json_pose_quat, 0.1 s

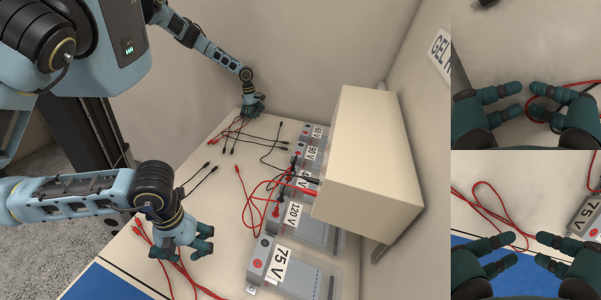R 278 -342 87, 15 0 -99, 99 6 14, 25, tips 19 -20 109, 19 20 109, -19 20 109, -19 -20 109. L 453 397 -2, 21 -20 -96, -68 -73 0, 9, tips 19 12 109, 19 -13 109, -19 -12 108, -19 12 108. Base. Camera 386 -580 580, -6 78 -63, 100 7 -2
{"right": {"position": [0.278, -0.342, 0.087], "rotation": [0.053, 0.683, 0.727, 0.050], "gripper": 0.025, "thumb": [0.019, -0.020, 0.109], "index": [0.019, 0.020, 0.109], "middle": [-0.019, 0.020, 0.109], "ring": [-0.019, -0.020, 0.109]}, "left": {"position": [0.453, 0.397, -0.002], "rotation": [0.054, 0.921, -0.363, 0.135], "gripper": 0.009, "thumb": [0.019, 0.012, 0.109], "index": [0.019, -0.013, 0.109], "middle": [-0.019, -0.012, 0.108], "ring": [-0.019, 0.012, 0.108]}, "base": [0.000, 0.000, 0.000]}

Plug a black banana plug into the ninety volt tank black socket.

{"right": {"position": [0.278, -0.342, 0.088], "thumb": [0.019, -0.021, 0.110]}, "left": {"position": [0.453, 0.397, -0.005], "rotation": [0.055, 0.920, -0.363, 0.136], "gripper": 0.001, "thumb": [0.019, 0.007, 0.109], "index": [0.019, -0.008, 0.109], "middle": [-0.019, -0.008, 0.109], "ring": [-0.019, 0.008, 0.109]}}
